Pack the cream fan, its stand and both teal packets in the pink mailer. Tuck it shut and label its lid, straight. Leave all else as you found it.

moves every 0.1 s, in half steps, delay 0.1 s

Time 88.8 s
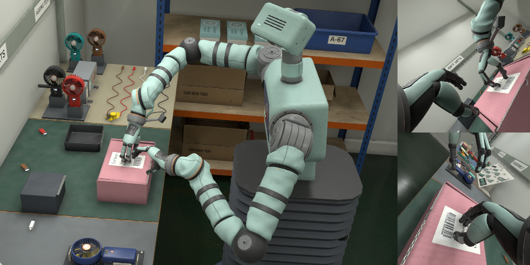C532 R463769626500600500458500409027t513520604i517560605m503560605e509702706 L473751591446579530569562462063t512498605i518422606m504423606e551747506

R527502500i501506501 L482474410484498472500
R527504500 L484478424487498475500
R527504502i501501500 L492482447491496482500
R525504501 L495488469495498490500
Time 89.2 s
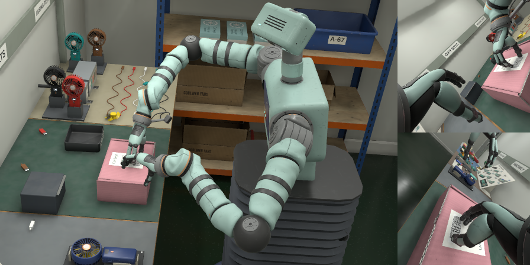C532 R468768626499600499458499409034t513517605i518565606m504563605e510700708 L470747573461589521579545458070t512502605i518420606m504419605e549724494

R518504502i500498500 L498494487497500495500
hold
Ri499497500m500500501
hold
Ri500496500m500500501
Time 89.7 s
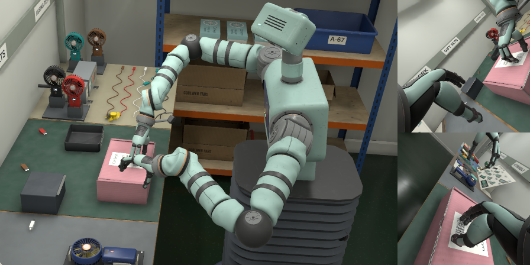C532 R470769625500600499458499409032t513517605i518561606m503562605e510700709 L470747571463590520580543458070t512502605i518420606m504419605e549722493

Ri500497499m500500501
Rm500499501 L503496503
L503496505
Ri500501500
hold
Rm501499500
